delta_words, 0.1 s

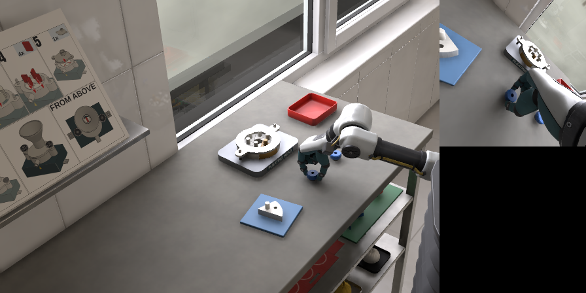R 179 953 1200, 0 100 0, -79 -1 61, 13, tips 15 27 124, 15 67 125, 6 45 63, -10 42 56, -22 42 51. Base. Camera 972, -4 57 82, 100 8 0

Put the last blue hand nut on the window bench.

R right 0 close 13t501511497i502486496m500500500r500500500l500500500 B500500500
